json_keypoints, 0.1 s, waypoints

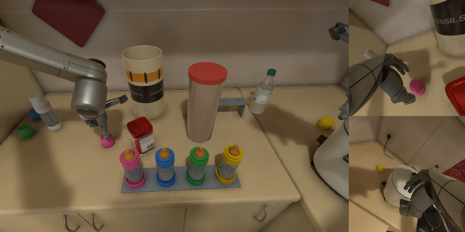R 506 -361 283, 0 0 -100, 26 -97 0, 49, tips 13 18 134, 26 84 135, 7 84 135, -11 44 71. L 523 351 87, 0 0 -100, -65 -76 1, 68, tips 12 -9 134, 26 -93 135, 7 -93 136, -11 -43 71. Base. Head 10 42. Camera 138 14 546, 73 12 -67, 17 -99 0
{"right": {"points": [505.9, -361.6, 403.2, 496.8, -327.8, 283.3, 514.8, -394.9, 283.1], "thumb": [13.3, 18.1, 133.8], "index": [25.8, 83.8, 135.1], "middle": [6.6, 83.6, 135.3], "ring": [-10.8, 43.8, 71.4]}, "left": {"points": [523.5, 351.4, 207.1, 494.6, 317.6, 87.3, 551.6, 384.2, 86.8], "thumb": [11.7, -8.7, 134.0], "index": [25.6, -92.5, 135.4], "middle": [6.8, -92.6, 135.6], "ring": [-10.6, -43.5, 71.0]}, "base": [0.0, 0.0, 0.000], "head": [0.166, 0.734]}

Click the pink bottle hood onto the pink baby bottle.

{"right": {"points": [505.5, -362.8, 402.8, 496.4, -328.9, 282.9, 514.3, -395.7, 282.6], "thumb": [13.4, 17.8, 133.8], "index": [25.8, 84.0, 135.2]}, "left": {"points": [524.1, 352.9, 198.9, 495.7, 319.1, 79.0, 552.6, 385.9, 78.8], "thumb": [12.4, -9.7, 134.0], "index": [25.0, -92.5, 136.0], "middle": [6.8, -92.5, 135.7], "ring": [-10.6, -43.5, 71.1]}, "base": [-0.2, 0.1, 0.000], "head": [0.157, 0.734]}
